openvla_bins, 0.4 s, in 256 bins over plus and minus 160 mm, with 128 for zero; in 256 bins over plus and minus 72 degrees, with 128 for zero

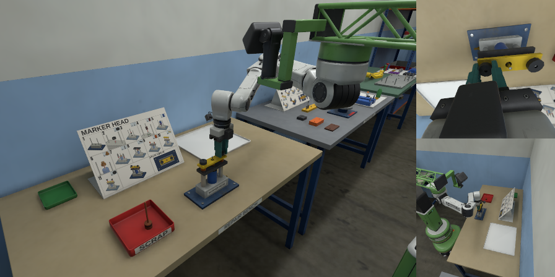R 55 58 1015, 0 89 45, -67 34 -66, 27. Base. Camera 1484, 0 -89 -45

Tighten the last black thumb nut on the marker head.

128 128 128 128 205 167 0 128 128 128
